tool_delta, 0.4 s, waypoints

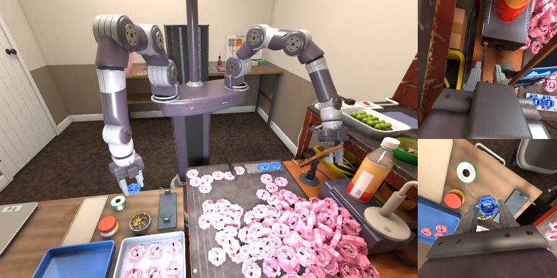R -273 514 474, -1 100 -2, 68 2 73, 46. L 496 467 572, 6 82 -57, -99 -1 -12, 30. Base. Camera 1303, 0 54 84, 100 0 0

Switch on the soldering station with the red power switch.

R450585479499500479497 L494499544501506500500 B500500500
